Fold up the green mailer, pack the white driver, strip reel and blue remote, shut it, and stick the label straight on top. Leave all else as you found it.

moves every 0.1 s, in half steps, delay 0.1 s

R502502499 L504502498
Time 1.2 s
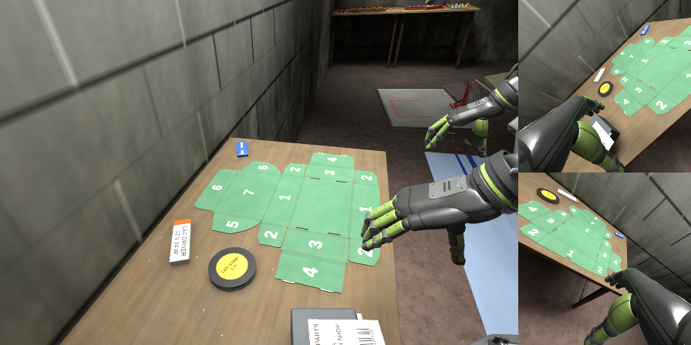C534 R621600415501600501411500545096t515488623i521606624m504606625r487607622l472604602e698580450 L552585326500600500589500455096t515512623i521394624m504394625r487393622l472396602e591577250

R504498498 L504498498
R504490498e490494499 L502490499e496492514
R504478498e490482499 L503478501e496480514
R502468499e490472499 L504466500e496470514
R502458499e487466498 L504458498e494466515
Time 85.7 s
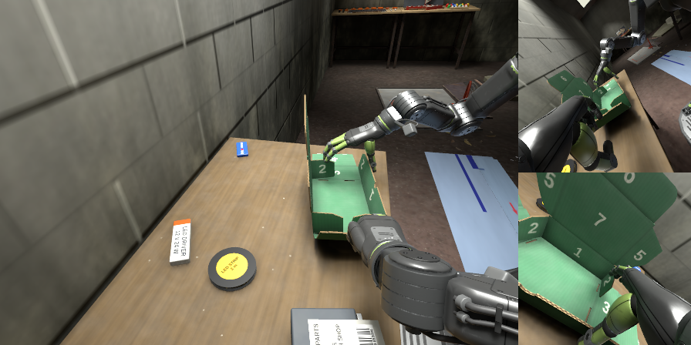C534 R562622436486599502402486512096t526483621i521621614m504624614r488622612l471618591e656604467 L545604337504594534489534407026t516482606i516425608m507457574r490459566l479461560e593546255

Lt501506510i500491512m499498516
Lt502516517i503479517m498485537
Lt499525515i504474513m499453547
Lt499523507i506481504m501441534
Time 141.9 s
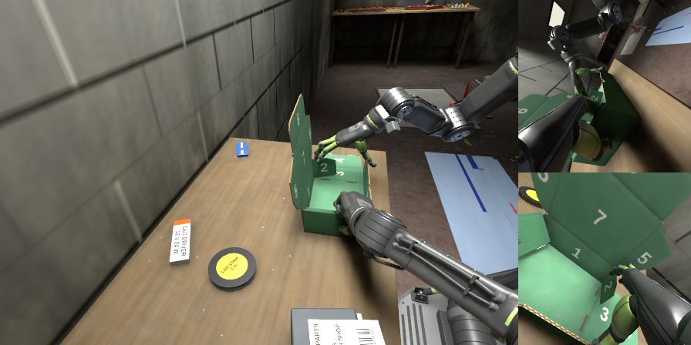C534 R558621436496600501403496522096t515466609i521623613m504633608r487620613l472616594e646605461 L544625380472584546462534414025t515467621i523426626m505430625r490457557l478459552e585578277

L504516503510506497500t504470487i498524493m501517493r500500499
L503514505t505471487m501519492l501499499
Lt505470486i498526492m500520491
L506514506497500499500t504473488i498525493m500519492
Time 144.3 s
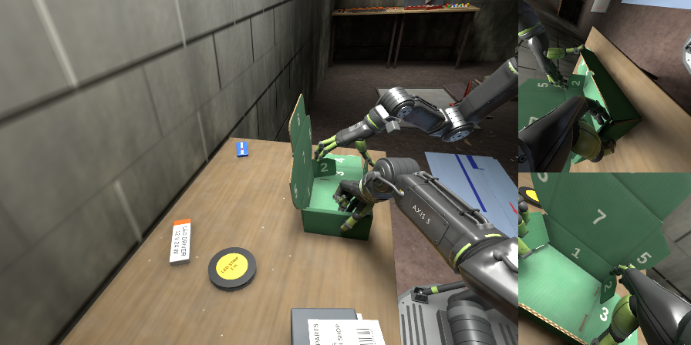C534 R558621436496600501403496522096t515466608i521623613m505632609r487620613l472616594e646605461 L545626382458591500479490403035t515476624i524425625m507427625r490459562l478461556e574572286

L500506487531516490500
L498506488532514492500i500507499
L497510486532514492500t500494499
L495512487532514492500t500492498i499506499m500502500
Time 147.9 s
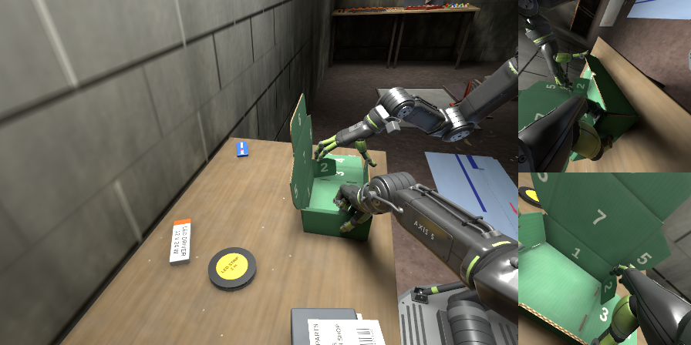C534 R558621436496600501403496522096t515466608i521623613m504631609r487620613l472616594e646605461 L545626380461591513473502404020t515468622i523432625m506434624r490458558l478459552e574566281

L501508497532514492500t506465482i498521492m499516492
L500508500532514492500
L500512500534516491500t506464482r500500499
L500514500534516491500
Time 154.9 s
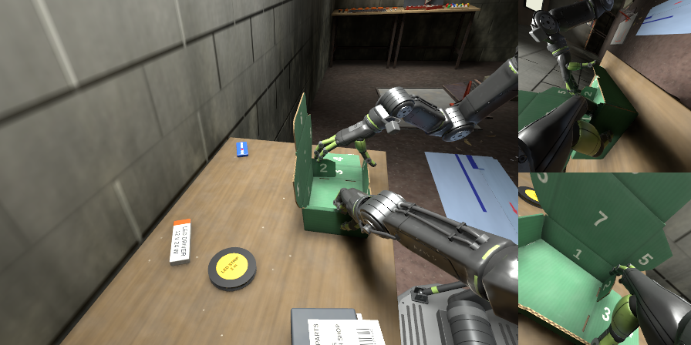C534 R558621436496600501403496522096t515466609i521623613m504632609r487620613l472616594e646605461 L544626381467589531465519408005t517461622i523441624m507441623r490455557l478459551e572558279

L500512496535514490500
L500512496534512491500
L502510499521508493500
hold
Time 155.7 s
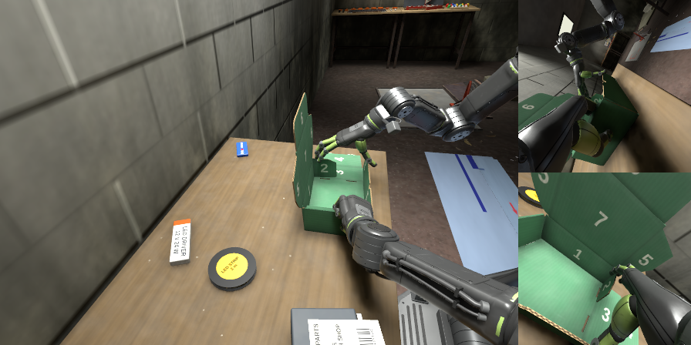C534 R558621436496600501403495522096t515466609i521623613m503631609r487620613l472616594e646605461 L544626380474583550461538416005t517460621i523440624m507440624r490456558l478459551e581572276

L506508511469488506500t499485494i500503500m499503498
L506508511471488505500t498492497i501500500m499500499r500500498
L506508511477490504500t497496498i500499500m500499499e462448527
L506508511477490504500t498498499i500499500m500499500r500501500e475474525
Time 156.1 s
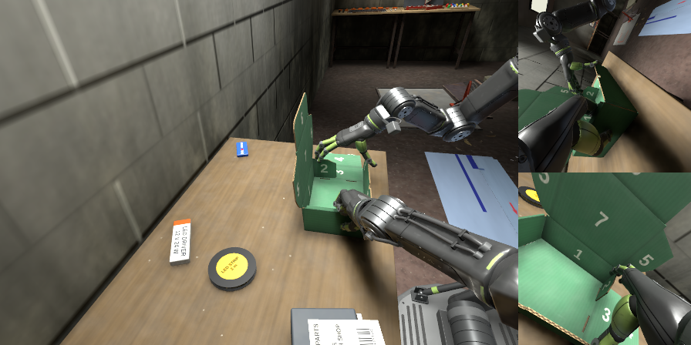C534 R558621436496600501403496522096t515466609i521623613m503631609r487620613l472616594e646605461 L544626380465589529467518407006t517460622i524438625m506438624r490456555l478458550e573558279

L506508511475490504500t498500499i500499500e486502524
L506506511469488506500t498500501i500499501m500499501r500501501l501500501e489520526
L504504511459482509500t499500500i500499500r500501502l501501501e482526546
L501502511458478511500t500500501m500498500r500501502l501501502
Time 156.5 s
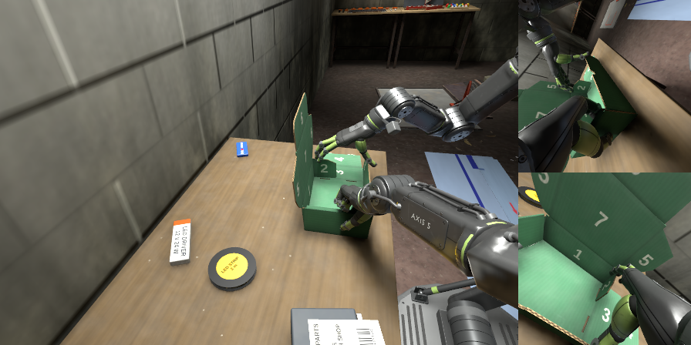C534 R558621436495600501403495522096t515466609i521623613m503631609r487620613l472616594e646605461 L545627381460591507475497403013t514464623i524435625m506437625r490457555l478458551e569556284

L499498507474486507500t501497500i500502500m500501500r500501502
Lt501497500m500501500r500501502l500501502
Lm500502500
L500498500r500500502
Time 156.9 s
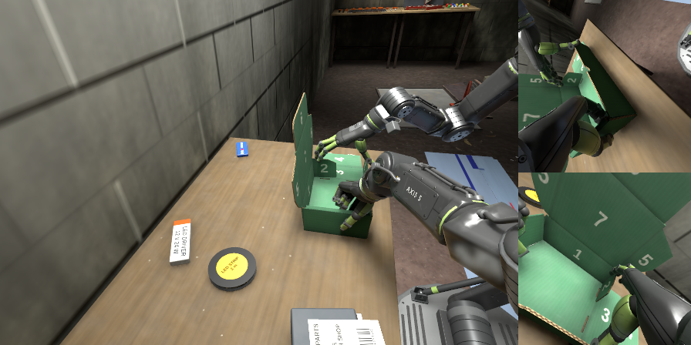C534 R558621436495600501403495522096t515466609i521623613m504631609r487620613l472616594e646605461 L545627381456589490483481403015t515465624i524435626m506436625r490458558l478459553e566558291

Li500502499m500502499l501500501
hold
Lt502488496i499506498m500505498r500501501l501500501
Lt504474488i498513496m499512495l500500501
Lt506461478i497520493m499518492r499500499l500500499
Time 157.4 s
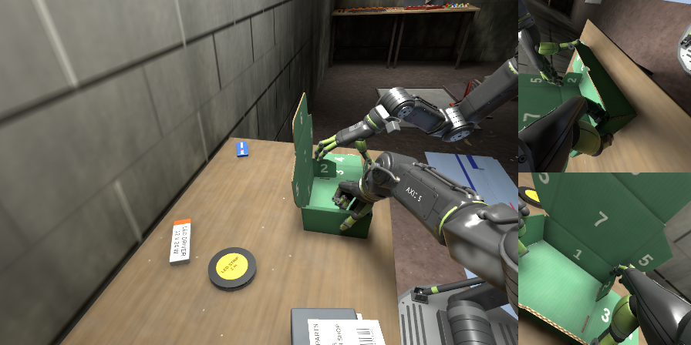C534 R558621436495600501403495522096t515466608i521623613m504631609r487620613l472616594e646605461 L545627381456589490483481403013t515465624i524436625m506437625r490458560l479460554e566558291

Lt507459475i497519493m499517492r499499498l500499498
L502498504506502499500t506460475r500499498
L502498499519508497500m499515493r500499498l500499498
L503500496528514494500r500499498
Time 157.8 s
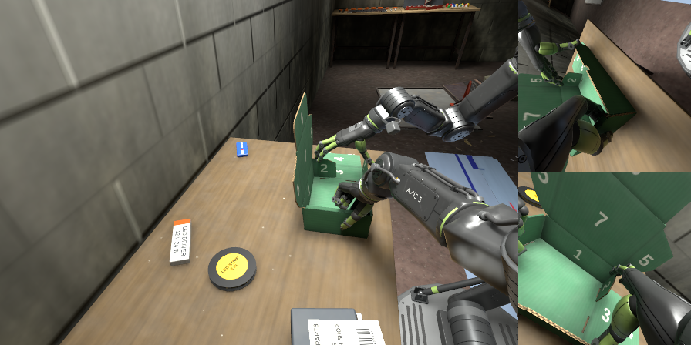C534 R558621436495600501403495522096t515466609i521623613m503631609r487620613l472616594e646605461 L545627381456590491483482403004t516460622i524442624m506442623r490458558l478459553e566558290

L502500495532516492500i496518492m499516492
L502502495533514489500
L502502495529512491500
L499506494527510492500t506460473i499515493m501514492
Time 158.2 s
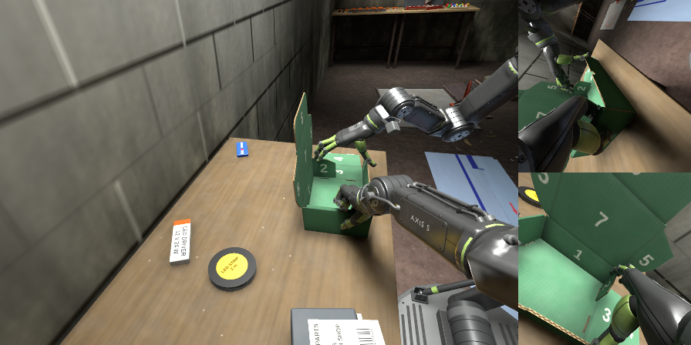C534 R558621436495600501403495522096t515466609i521623613m503631609r487620613l472616594e646605461 L545627381462591516471504404003t516461623i522443624m504443624r490455557l478458551e570557283

L499508494527510492500
L499508494529510491500
L501510493533512489500t505461475r500501499
L501512493534514488500
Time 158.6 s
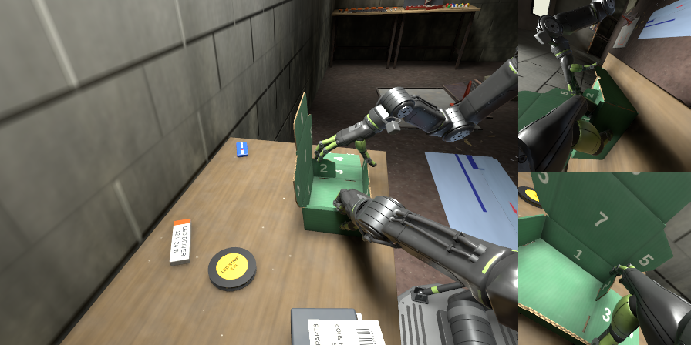C534 R558621436495600501403495522096t515466609i521623613m504632609r487620613l472616594e646605461 L544626381468588536464524410003t517460622i524442624m505442624r490455558l478458551e574561278

L502512495529512491500
L503510496518506495500
hold
hold
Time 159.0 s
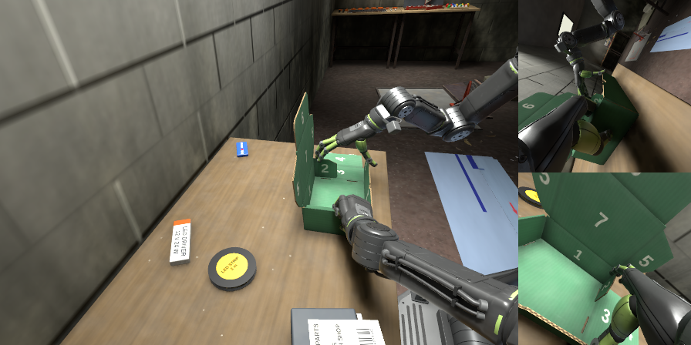C534 R558621436495600501403495522096t515466608i521623613m504630609r487620613l472616594e646605461 L544626380474582551460539417004t517460622i523440624m505442625r490455558l478458551e581572276

L505508504494502501500
L506508506481496503500
L507508508475492504500
L506506511472490504500t503463475i497518493m500518489r500501499
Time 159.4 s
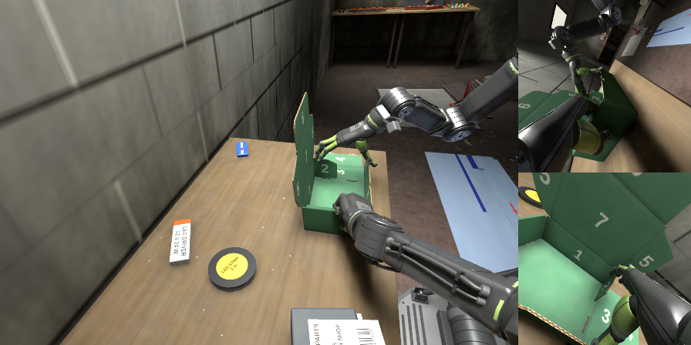C534 R558621436495600501403495522096t515466608i521623613m503630609r487620613l472616594e646605461 L544626380470585543463531413003t517458622i524440624m505440625r490456557l478458551e578567276

L506506511474490503500
L508506510477490504500
L508506507477490504500m495517491
L507506508472490504500
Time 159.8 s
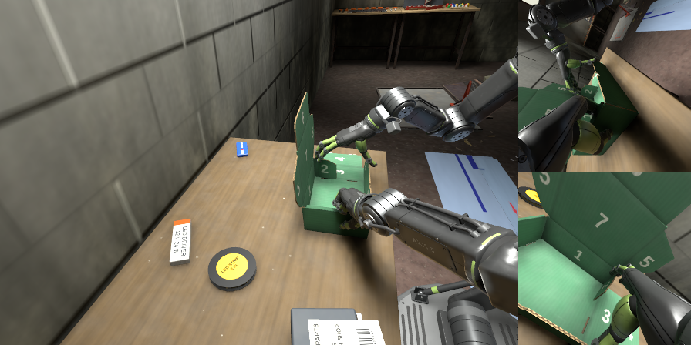C534 R558621436495600501403495522096t515466608i521623613m503630609r487620613l472616594e646605461 L544626380464590524469513406003t517458622i525441624m510441624r490457555l478458551e569553281

L505504509469486506500
L503504510466484509500
L503504510466484509500e477504549
L501502506478488505500t505461474i496516494m499515492
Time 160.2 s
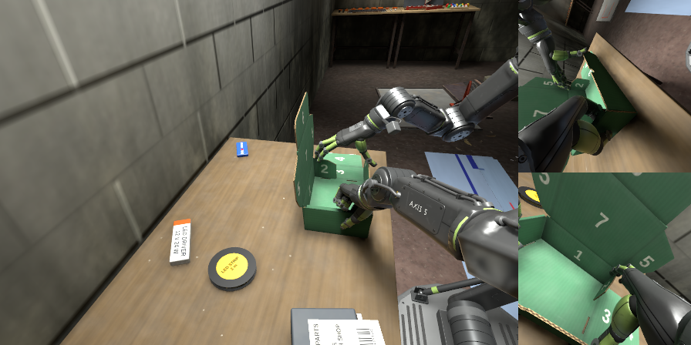C534 R558621436495600501403495522096t515466608i521623613m504630609r487620613l472616594e646605461 L545627381458591502478491403003t516460622i524442624m506442624r490457556l478458551e566554287

L500502504490494503500
Lt505459473i497514495m499514494
hold
L498502501497500499500t505461475i498513495m499513494
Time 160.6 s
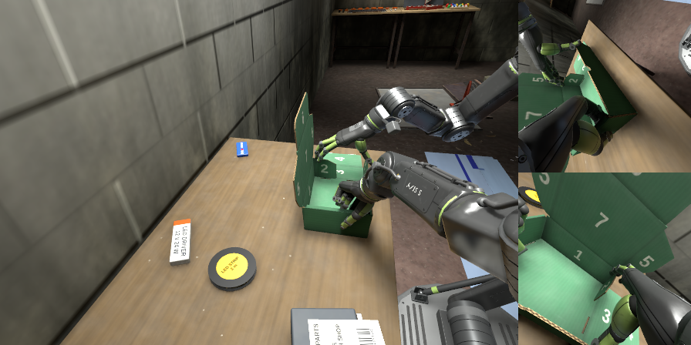C534 R558621436495600501403495522096t515466608i521623613m504630609r487620613l472616594e646605461 L545627381456589491483482403003t515461623i523443624m506442623r490457556l478458551e564554292

L497498499500502487500t504467481i499509497m500510496r500500499l500499499
L495494498504502470500t502474486i499505498m501506498
L492490498507502462500t501481492i500502500m501502500
L492488498507502462500t500487495i500500501m500499501
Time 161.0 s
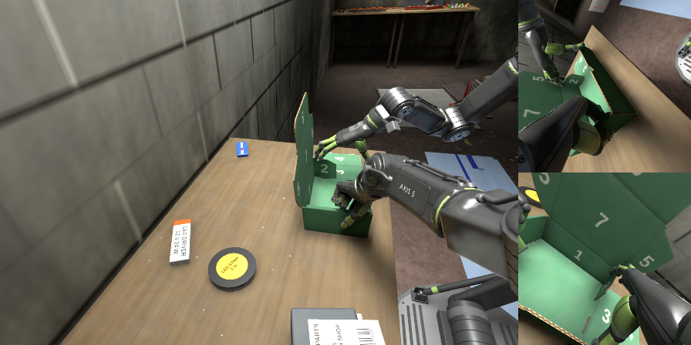C534 R558621436495600501403495522096t515466608i521623613m504630609r487620613l472616594e646605461 L545626381466594493480486403004t515461622i523442624m506442623r490457555l478458550e564551292

L493486499508502461500t500491497i500501500m500500501
L496486500508504461500t500494498
L498496501505502472500t500495498i500501499
L503508501502500487500t501496499r500500501
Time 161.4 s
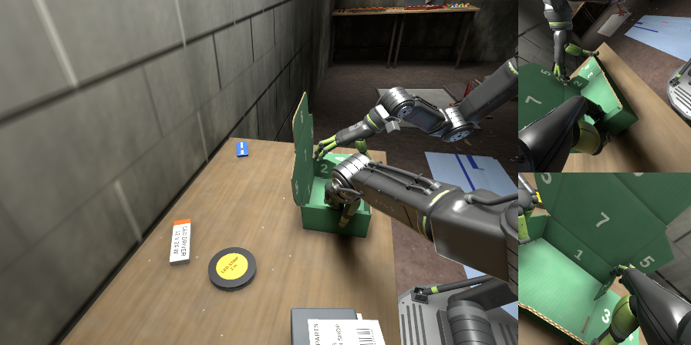C534 R558621436496600501403495522096t515466608i521623613m503631609r487620613l472616594e646605461 L544624381494600499475497403006t515460623i523439625m506439625r490457555l478458550e564552293

L504514503t501496499m500501499l501501501
L503520501t501496499i501500500
L504524498r500501502
L503528496t500497499i500502499l501500501
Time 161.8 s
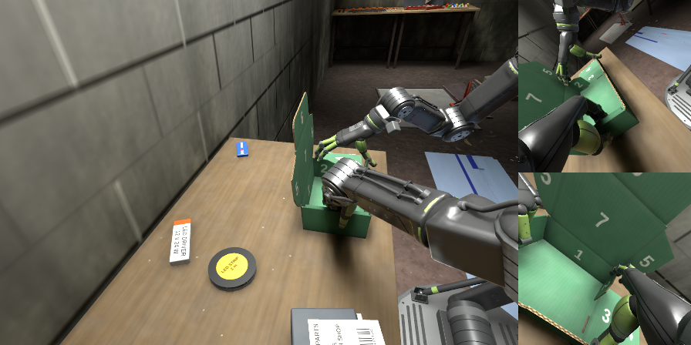C534 R558621436496600501403495522096t515466608i521623613m504631609r487620613l472616594e646605461 L544625381499600501475501403009t515463623i523439625m507439625r490457554l478458551e564554293

Lr500501503l501500502
hold
Lr500501504
Ll500501501
Lt500496499
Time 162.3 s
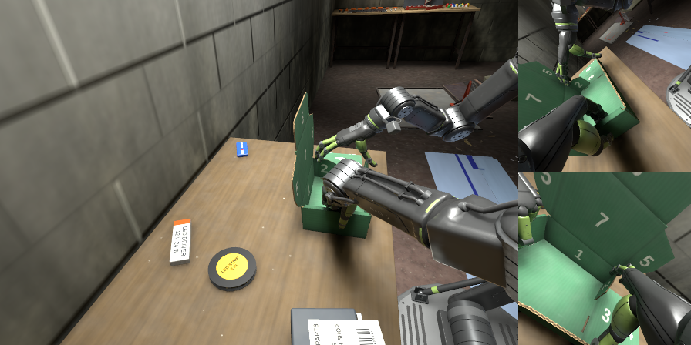C534 R558621436496600501403496522096t515466608i521623613m504632609r487620613l472616594e646605461 L544626382497600501475501403010t515465624i524440624m507439625r490457554l478459553e564554293

L504530495
L504536495r499501505
L503540494
L504542491
L504544491496500493500
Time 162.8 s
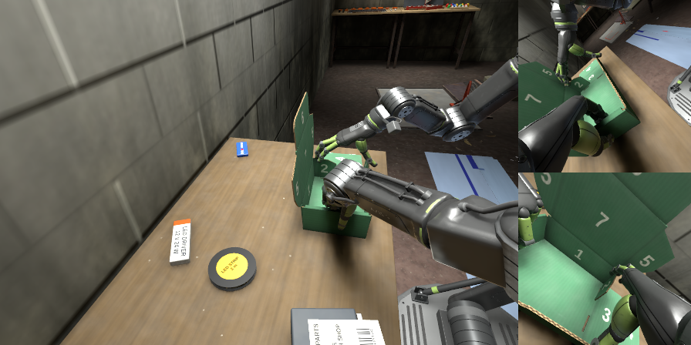C534 R558621436496600501403496522096t515466609i521623613m504632609r487620613l472616594e646605461 L543626382496600502475501403011t515467624i523441624m507440625r490458553l478459553e564555294

hold
hold
hold
hold
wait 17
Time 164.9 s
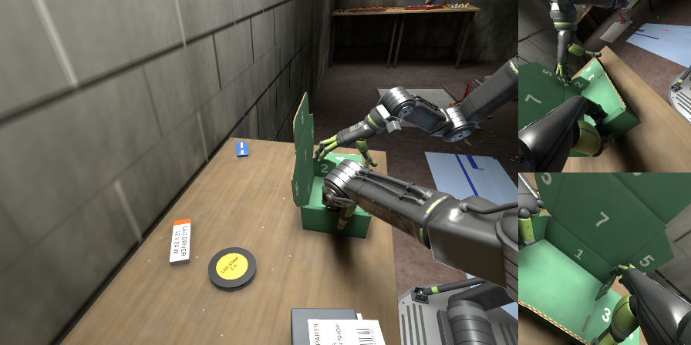C534 R558621436496600501403496522096t515466609i521623613m504632609r487620613l472616594e646605461 L543626382495600502474501403012t515467624i523441624m507440625r490458553l478459553e564555294

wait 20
R517492507500486500500
R539476513499470503500t500505503i500498501m500492504
R552474520499460507500t500505504i500497501
R556484524499456510500t500506504i500497502m500497501
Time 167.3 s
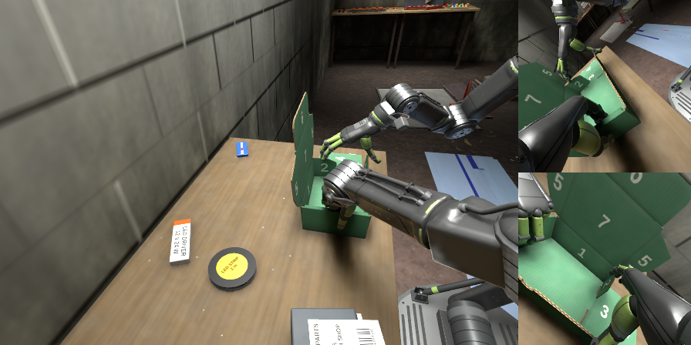C534 R563619437494600500401494511096t515467609i521623613m504626612r487620613l472616594e651604465 L543626382495600502474501403012t515467624i523441624m507440625r490458553l478459553e564555294

R552498520499458510500t500499501i500497503m500496504r500495503l500495504
R543508515499466507500t500504504i500491507m500489508r500488508l500489508
R526522511500478504500t500508505i500490507m500490508r500488507l500489508
R510536506499488503500t500510506i500488508m500488508r500488505l500487508
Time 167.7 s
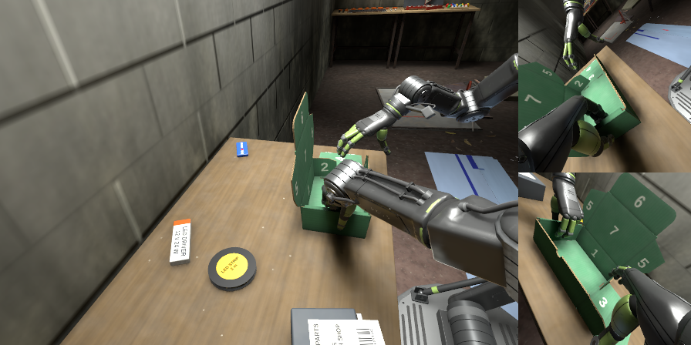C534 R574617441487599498403487481096t515471613i521618616m504620616r487616616l472609599e667597478 L543626383495600502474501403012t515467624i523441624m507440625r490458553l478459553e564555294

R501546502t500508505i500488506m500489506r500487502l500490505
R496546500t500508505i500488504m500488504r500490501l500490505
R482528510t500508504i500488502m500488501r500487500l500490503
R468510517t500513504i500488500m500488500r500488500l500495502
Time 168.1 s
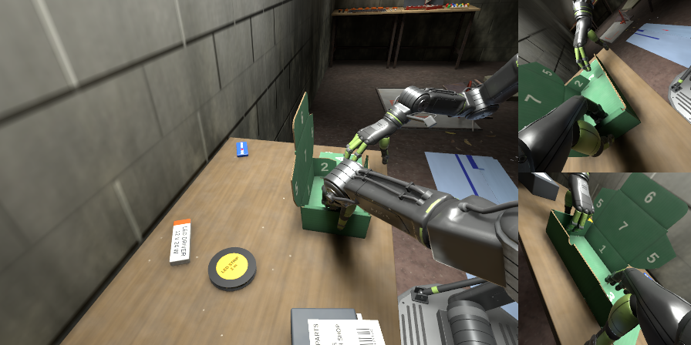C534 R576626442486599496404486476096t515482621i521603625m504606625r487599622l472593608e673597479 L543626382495600502474501403012t515467624i523441624m507440625r490458553l478459553e564555294

R459500516500490500500t500514503i500489500m500488500r500488500l500496501
R453500510500480500500t500510501i500489500m500488500r500495500l500499500
R449498503502476499500t500513500i500495500m500495500r500497500
R449498489500474500500t500511500i500496500m500495500
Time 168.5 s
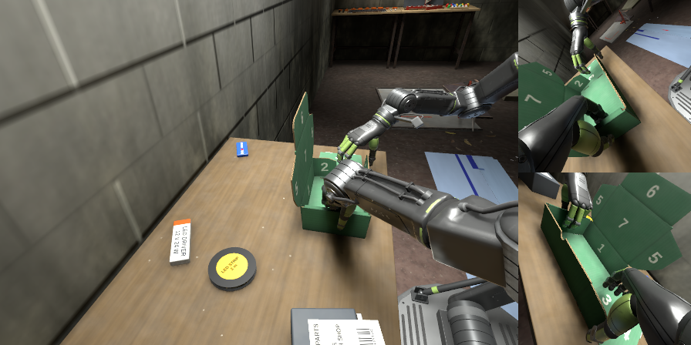C534 R570627445486599496405486471081t515496625i521590625m504592625r487587622l472587610e667595480 L543626383495600502474501403012t515467624i523441624m507440625r490458553l478459553e564555294

R452496478500474500500t500510501i500495500r500496500l500498500
R457498471500474500500t501527500i500486499m500492499
R461498462500474500500t503542494i499479497m500489498
R469500455500472500500t503535495i500484498m500492499
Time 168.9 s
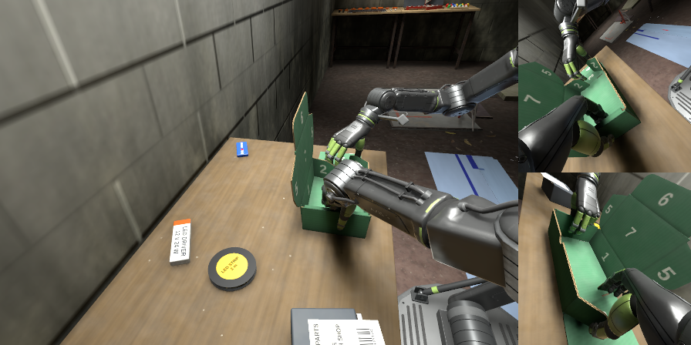C534 R559627442488599493414486451059t515509625i521580625m504585625r487583622l472585609e654594480 L543626383496600502474501403012t515468624i523441624m507440625r490458553l478459553e564555294

R479500450500472500500t502526490i500480496m500482498r500494500l500494500
R489500447500474500500t500506496i500488498m500484499r500482500l500482500
R498500446500474500500t499494501i500494500m500488500r500480500l500479500
R508502448500472500500t499472507i500524504m500516502r500507500l500509499
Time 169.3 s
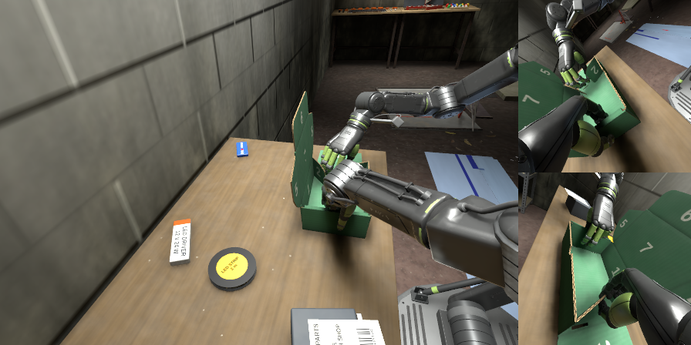C534 R555626431490599491427486434002t517545618i521557622m504566623r487576622l472578610e645594477 L543626382496600502474501403012t515468624i523441624m507440625r490458553l478459553e564555294

R518502449500472500500t499471506i500526503m500521502r500518500
R525502454500474500500
R528502464500478500500t500494501i500502500m500499500r500499499l501497499
R527502474500484500500t501490500i500505500m500503500r500502499l500502500
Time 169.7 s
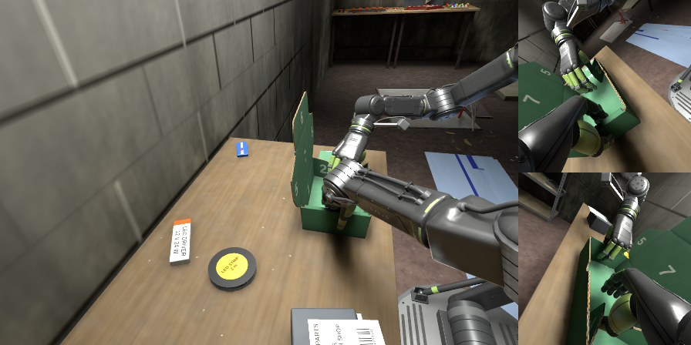C534 R558627420491599489442486420049t514517624i521580625m504582625r487583622l472586609e641594475 L543626383496600502474501403012t515468625i523441624m507440625r490458553l478459553e564555294

R517502486t501490500l500502500
Rt502490499m500505500r500505500
Rt502493499
R497500499500500500500 L497500499500500500500
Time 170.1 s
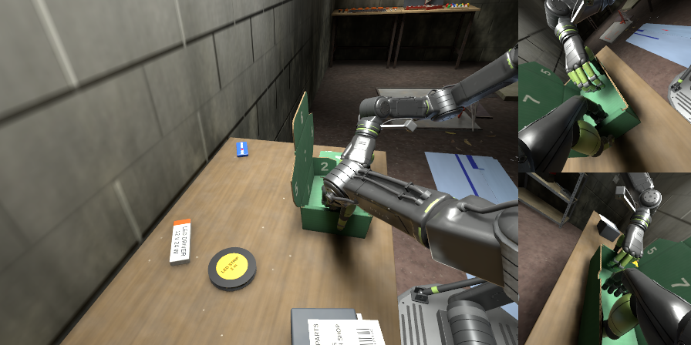C534 R562627416492599488448486416061t514508624i521584625m504584625r487585621l472587609e642595474 L543626383496600502474501403012t515468625i523441624m507440625r490458553l478459553e564555294

hold
Rt502499500 Lr500500503
Rt502501500
Rt501503501
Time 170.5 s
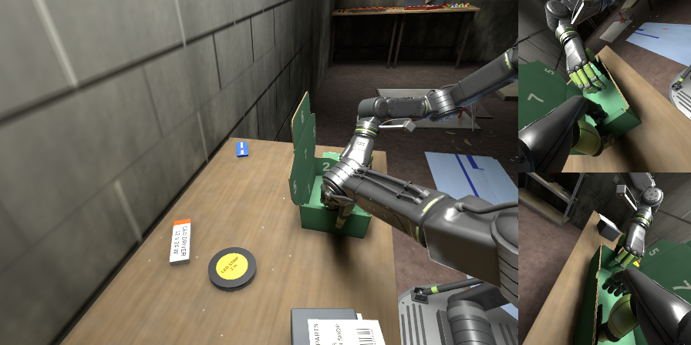C534 R562627416492599488448486416066t515504624i521585625m504584625r487585622l472587609e642595474 L542626383494600502474501403012t515467624i524440624m507439625r490458557l478459553e564554293

Rt501503501
Rt501504501 L504508498t500493498i499502500m500502499
R506500499 L508522493497500495500t502481493i499508498m499507497l501500501
R511500499499500498500t501503500 L511540487494498489500t504466484i497515494m499514493
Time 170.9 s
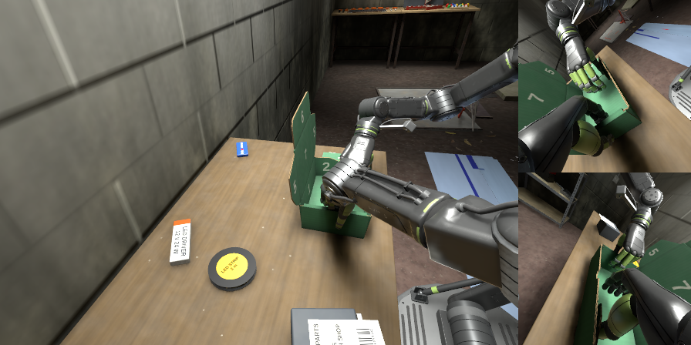C534 R562627416492599488448486416063t515507624i521585625m504584625r487585622l472587609e642595475 L542626383495600503474501403012t515466624i524440624m507439625r490458557l478459553e564555293

R499494507499504498500t501503500 L512544484494498489500t506456475i497519491m499518490r500500501l501500500
R477486520501510497500t501502500 L512544484l500499498
R459472541502520499500 Li497517492r500500501
R453454564500532500500
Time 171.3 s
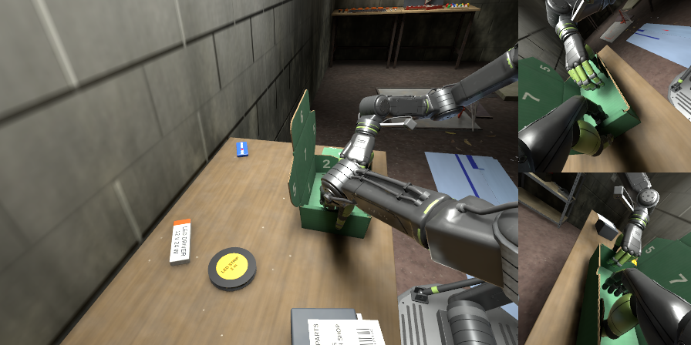C534 R561626418493599488445486418059t516510625i521585625m504584625r487585622l472587609e642594475 L542626382496600502475501403004t515465624i523446623m509445622r490457554l478459553e564555294

R472444574498530501500t500499500 Lm496513493
R497440574497516504500t499499500 Lt507458475
R515452574498500505500
R525470575499488507500
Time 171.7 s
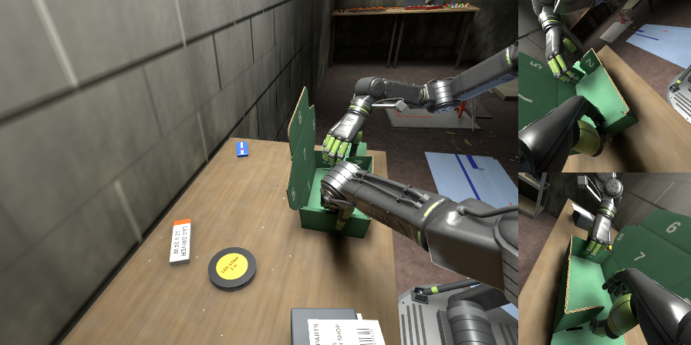C534 R556614433489599489431485429060t516510625i521585625m504584625r487585622l472587609e643589481 L542627381497600501475500403003t512464623i517447622m505446621r490457554l478459551e564556293

R521486559499488507500
R512494534499492503500
R503500514500496500500
hold
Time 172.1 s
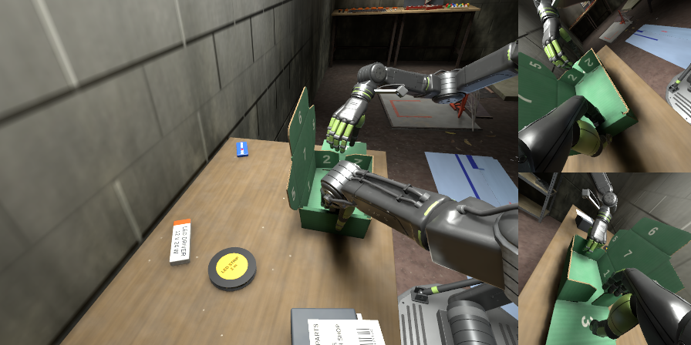C534 R560610445486598488437481425060t515510625i521585625m504584625r487585622l472587609e650585487 L543627381497600501475500403003t512465623i517447622m504446621r490457554l478459551e564556294

R497500499
hold
hold
hold
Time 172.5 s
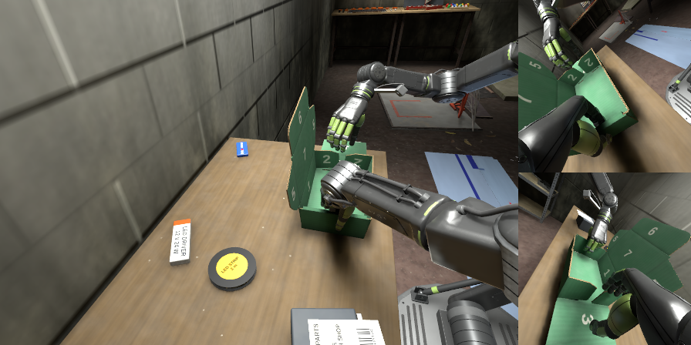C534 R560610446486598488437481424060t515510625i521585625m504584625r487585622l472587609e650585487 L543627381497600501475500403003t512465623i517447622m504446621r490457554l478459551e564556294

hold
R494502501
hold
hold
hold
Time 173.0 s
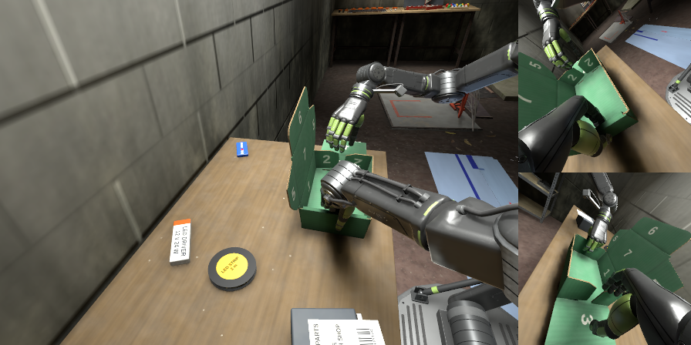C534 R560610446486598488437482424060t515510625i521585625m504584625r487585622l472587609e649585487 L543627381497600501475500403003t512465623i517447622m504446621r490457554l478459551e564556294

Rt500499500
Rt500496500i501504501m500502500r500497500
Rt500489500i502511501m501508501r501479493l502489501
Rt500483500i503518500m502516501r501462476l505467493
Rt500482498i502516498m502519500r502459453l507454471
Ri501510498m502514499r503477455l505465453
Rr502492472l503486461
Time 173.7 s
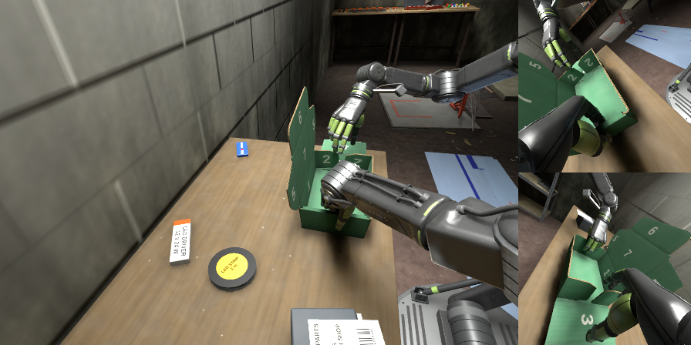C534 R560610446486598488437482424092t515493625i523602625m505599626r488548598l476553602e649585487 L543627381497600501475500403003t512465623i517447622m504446621r490457554l478459551e564556294

Rl500499478
Rm500501500r500500498l500501493
Rr500500496
hold
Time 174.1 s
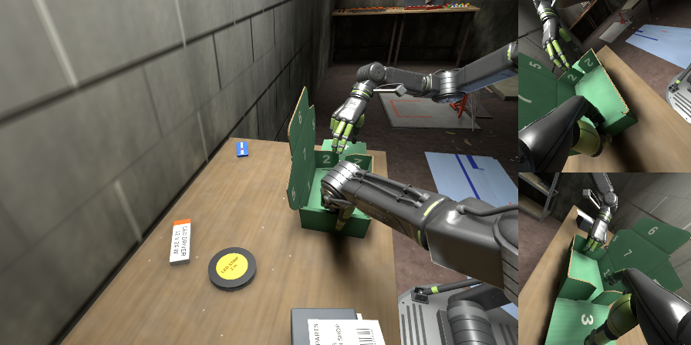C534 R560610446486598488437482424096t515488623i523606624m507606625r490540570l478539561e649585487 L543627381497600501475500403003t512465623i517447622m504446621r490457554l478459551e564556294

Rr500500498l500500499
Rr500500499
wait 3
R497494529497478504500t500517502i500486501m500488500
R497486557493458508500
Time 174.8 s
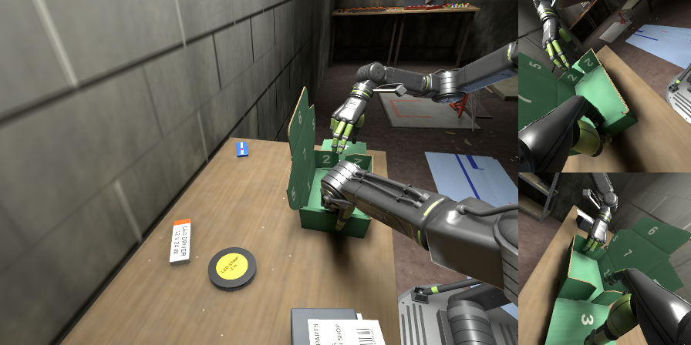C534 R560610446486598488437482424096t515488623i523606624m506606625r490540566l478539560e649585487 L543627381497600501475500403003t512465623i517447622m504446621r490457554l478459551e564556294

R505484572488468511500t500516501i500487500m500488500
R518490575485488510500t500511500i500490500m500488500
R525502575482498510500t500511500i500488500m500488500
R524512573481498511500t500512500i500488500m500488500
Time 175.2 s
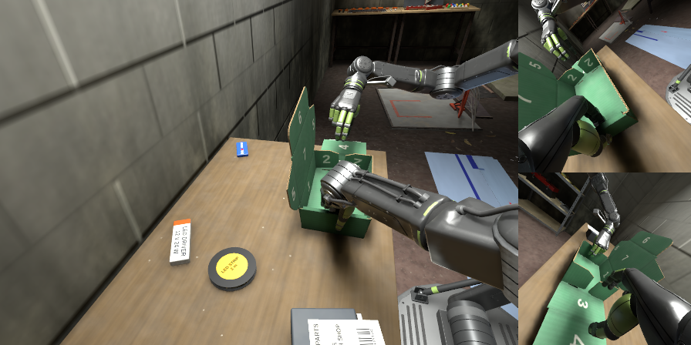C534 R562607459482596477456471415069t515506625i523589625m506592625r490540566l478539560e650582489 L543627381497600501474500403003t512465623i517447622m504446621r490457554l478459551e564556294

R519524565481498511500t500505500i500490500m500488500
R515534553481500508500t500502500i500495500m500495500
R512542534483500507500t500502500i500497500m500495500
R506544519484498509500t500503500
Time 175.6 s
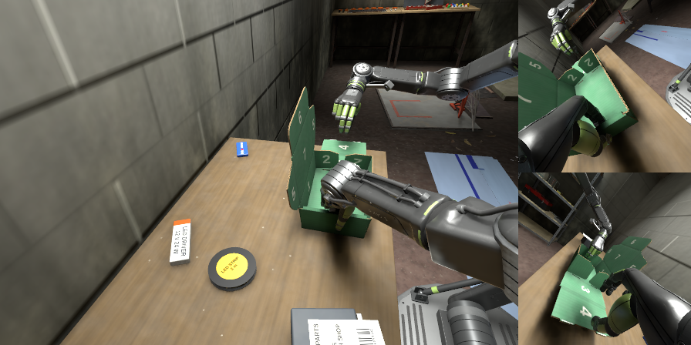C534 R567611473474589462460455420046t515516625i523576626m506577625r490540566l478539560e655584489 L543627381497600501475500403003t512465623i517447622m504446621r490457554l478459551e564556294

R498542501488498507500t500506499i500496499m500495499r500500499
R495536487493500504500t500501500i500499500m500499500r499500500
R492526477i500501500r499500500
R489516472t500499500r500500501
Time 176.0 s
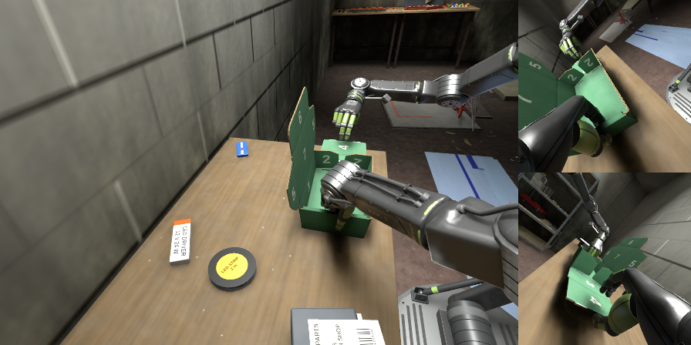C534 R568620474470583454463445425039t515520624i523573625m506574625r490540566l478539560e654588486 L543627381497600501475500403003t512465623i517447622m504446621r490457554l478459551e564556294

R490508469499500498500
R491504475r501500500
R494502485
R496504493
